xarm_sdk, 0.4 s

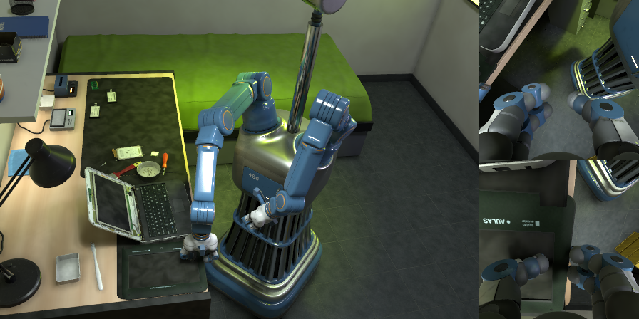R 599 17 17, 1 0 -100, -70 71 -1, 23, tips 0 -24 108, 15 22 110, -15 22 110. L 401 98 86, -8 -54 -84, -98 20 -3, 20, tips 0 22 116, 15 -20 117, -15 -20 117. Camera 1386 570 1324, -65 -37 -67, -56 82 9
right.set_servo_cartesian([599.5, 17.3, 16.8, -179.7, 0.3, -135.6])
right.set_gripper_position(172)
right.move_thumb(0.0, -24.2, 107.6)
right.move_index(14.8, 21.6, 109.6)
right.move_middle(-15.4, 21.7, 109.5)
left.set_servo_cartesian([400.7, 98.4, 85.9, -177.6, -33.1, -102.7])
left.set_gripper_position(147)
left.move_thumb(0.0, 22.0, 116.0)
left.move_index(15.2, -20.4, 117.3)
left.move_middle(-15.3, -20.5, 117.3)

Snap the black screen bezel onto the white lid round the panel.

right.set_servo_cartesian([597.9, 18.6, 14.9, -180.0, 0.1, -135.6])
right.set_gripper_position(0)
right.move_thumb(0.0, -16.7, 108.6)
right.move_index(14.8, 13.6, 109.7)
right.move_middle(-15.4, 13.7, 109.7)
left.set_servo_cartesian([400.8, 98.5, 85.9, -177.6, -33.1, -102.7])
left.set_gripper_position(149)
left.move_thumb(0.0, 22.2, 116.1)
left.move_index(15.2, -20.1, 117.6)
left.move_middle(-15.2, -20.2, 117.2)
